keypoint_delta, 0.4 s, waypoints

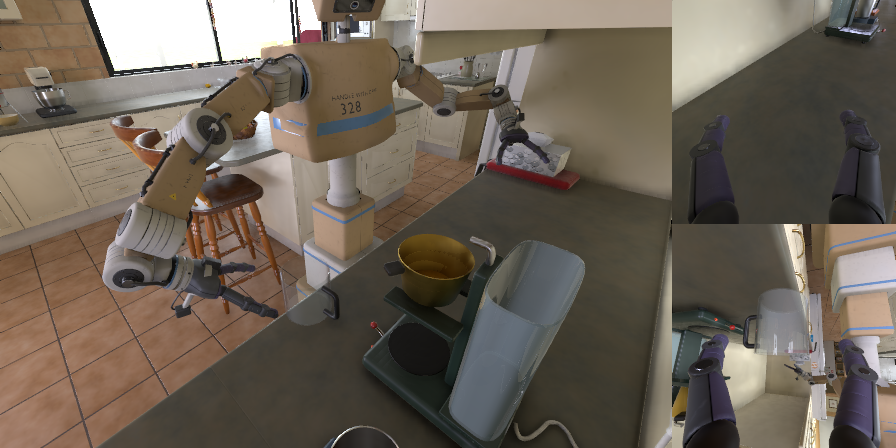R -170 451 469, 69 61 38, -48 0 88, 126, tips 0 -74 146, 0 74 147. L 611 393 987, -4 45 -89, -100 4 7, 126, tips 0 75 146, 0 -74 147. Camera 562, -1 54 84, 100 3 0

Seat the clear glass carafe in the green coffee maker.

R590547549499499499499500499t500500500i500500500 L500500500500500500500500500
